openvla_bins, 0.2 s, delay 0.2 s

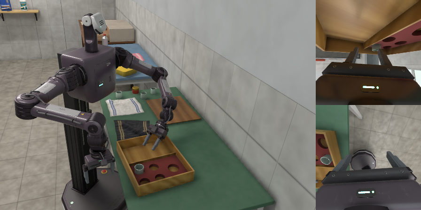R -264 322 1199, -4 88 48, -85 22 -49, 110. L -50 237 1514, -49 84 -24, 76 27 -59, 60. Base. Camera 1027, 5 -88 -48

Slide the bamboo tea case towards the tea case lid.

128 128 128 128 128 128 255 142 111 167 103 146 119 139 128 128 128
